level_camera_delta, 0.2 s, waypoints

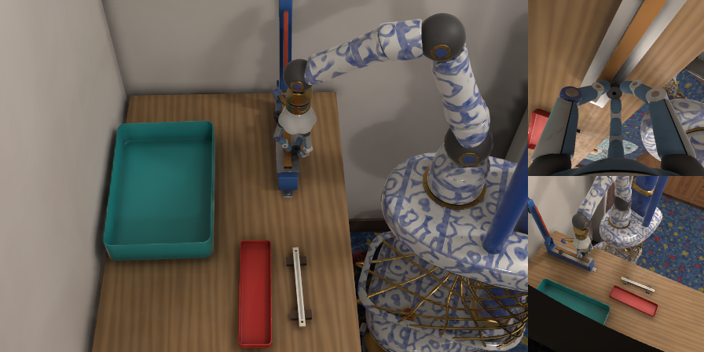R 57 1357 1104, -1 100 0, 100 1 5, 21, tips 0 -19 147, 14 8 147, -19 11 147. Camera 1448, -1 80 60, 100 2 0

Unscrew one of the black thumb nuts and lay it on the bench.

R500500499501451500483t500509497i494496497m510495496
